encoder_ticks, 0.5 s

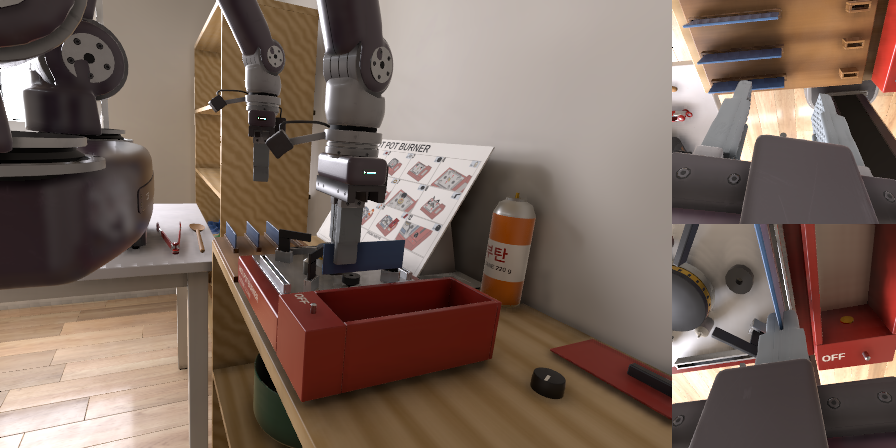R joints -21 25 16 117 0 22 21, 371 -66 119, 0 0 -100, 1 -100 0, 2. L joints 21 -1 39 105 2 36 -38, 352 298 178, 0 -2 -100, -26 -96 2, 55. Torso joints 717. Base. Camera 158 -492 262, 41 88 -22, 91 -41 7
1805,2337,2228,3375,2053,2300,2283,2,2289,2042,2497,3245,2069,2461,1615,55,717,0,0,2048

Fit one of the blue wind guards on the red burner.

1806,2353,2242,3371,2056,2272,2280,0,2288,2041,2497,3246,2058,2459,1627,55,717,0,0,2048
